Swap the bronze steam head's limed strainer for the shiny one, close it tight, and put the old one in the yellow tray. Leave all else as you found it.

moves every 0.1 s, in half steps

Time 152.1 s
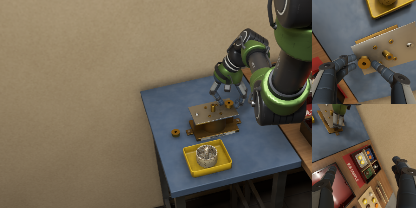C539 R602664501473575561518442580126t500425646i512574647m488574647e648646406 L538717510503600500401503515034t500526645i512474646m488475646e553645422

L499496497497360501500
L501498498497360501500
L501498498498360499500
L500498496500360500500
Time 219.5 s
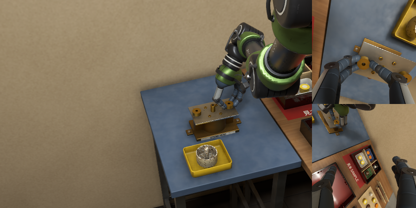C539 R602664501473575561518442580126t500425646i512574647m488574647e648646406 L538718510501600501411502455018t500519644i512484645m488484646e553637434

L503496499500542500500
L502496497500544500500
L502496497500546500500
L502498497500498500500m500525487
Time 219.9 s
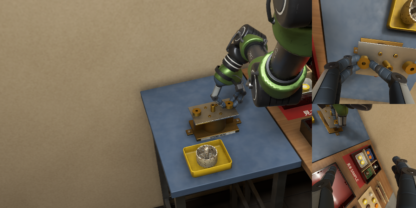C539 R602664501473575561518442580126t500425646i512574647m488574647e648646406 L538718510502600501402502478017t500519644i512483646m488486646e553640430

L502498497500482500500
hold
hold
hold
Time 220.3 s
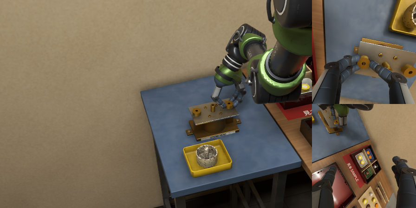C539 R602664501473575561518442580126t500425646i512574647m488574647e648646406 L538718510502600501405502468017t500519644i512484646m488486646e553639431

L503496495500514500500
L503496495500526500500
L503496495500536500500
L505496496500540500500
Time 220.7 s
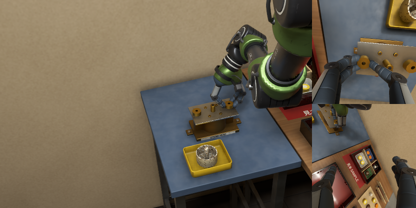C539 R602664501473575561518442580126t500425646i512574647m488574647e648646406 L538718510502600501402502482017t500519644i512483646m488486646e553641429

L505496496499542502500i500526488
L505496496499540502500
L503496495499530502500
L504496493500518500500
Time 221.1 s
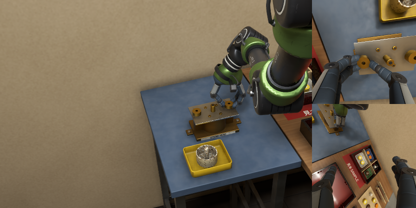C539 R602664501473575561518442580126t500425646i512574647m488574647e648646406 L538718510502600500400502502017t500519644i512483646m488486646e553643425

Lt500468483i500527487m500524488
hold
hold
L502496497500500500500
hold
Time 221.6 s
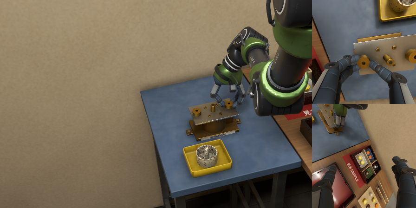C539 R602664501473575561518442580126t500425646i512574647m488574647e648646406 L538718510502600500400502502017t500519644i512483646m488486646e553643425

hold
hold
L502498497500500500500
hold
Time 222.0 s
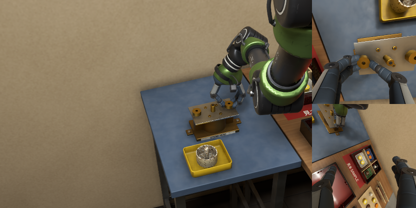C539 R602664501473575561518442580126t500425646i512574647m488574647e648646406 L538718510502600500400502500017t500519644i512483646m488486646e553643425

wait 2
Lt500477489i500520491m500517492
Lt500493498i500506498m500505498
Lt500501500i500499500m500499500
Lt500502500i500498500m500498500
Lt500503500i500497500m500497500
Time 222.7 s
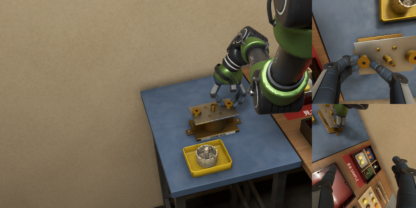C539 R602664501473575561518442580126t500425646i512574647m488574647e648646406 L538718511502600500400502500022t500522644i512480646m488484646e553643426

Lt500504500i500495500m500495500
Lt500507500i500493500m500489500
Lt500506501i500495500m500488500
Lt500502501m500492500
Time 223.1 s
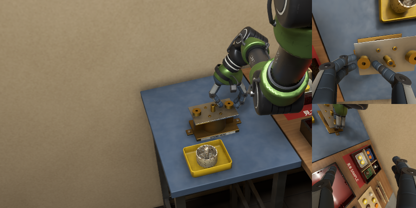C539 R602664501473575561518442580126t500425646i512574647m488574647e648646406 L538718510502600500400502501037t500528645i512474646m488474646e553643425

Lt500500501m500498500
L501496498
L502488497500504500500
L503480495500508500500
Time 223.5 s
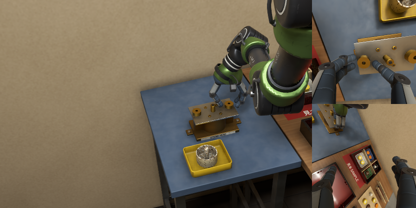C539 R602664501473575561518442580126t500425646i512574647m488574647e648646406 L538717510502600500400502502037t500528646i512474646m488473646e553643425

L503470495
L503460495t500505500i500494500m500495500
L505452484502508501500t500512500i500488500m500489500
L508444470501514503500t500511500
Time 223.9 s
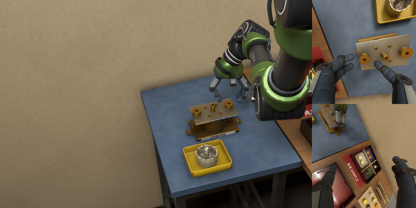C539 R602664501473575561518442580126t500425646i512574647m488574647e648646406 L539711509502600500400502507050t500534646i512467647m488467646e553644422

L512430452501524503500
L514420445500528504500
L513430450501526503500
L511448462499518502500
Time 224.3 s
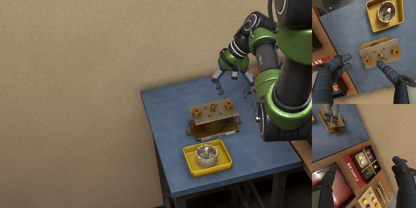C539 R602664501473575561518442580126t500425646i512574647m488574647e648646406 L541698500500600501402500522059t500539646i512462646m488463646e554649411

L505472480
L502488492
hold
hold
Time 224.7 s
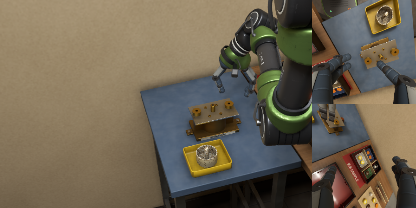C539 R602664501473575561518442580126t500425646i512574647m488574647e648646406 L541696499500600500403500524059t500539646i512462646m488463646e554650409

hold
hold
hold
hold
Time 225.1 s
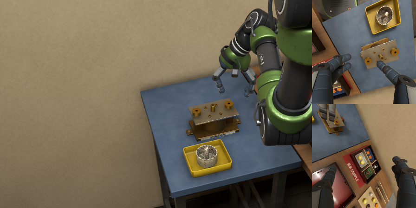C539 R602664501473575561518442580126t500425646i512574647m488574647e648646406 L541696499500600500403500524059t500539646i512462646m488463646e554650409

hold
hold
hold
hold
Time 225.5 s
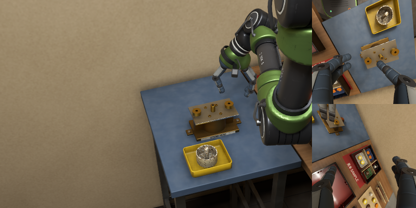C539 R602664501473575561518442580126t500425646i512574647m488574647e648646406 L541696499500600500403500524059t500539646i512462646m488463646e554650409

hold
hold
hold
hold
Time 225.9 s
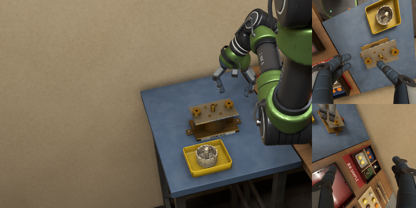C539 R602664501473575561518442580126t500425646i512574647m488574647e648646406 L541696499500600500403500524059t500539646i512462646m488463646e554650409

done
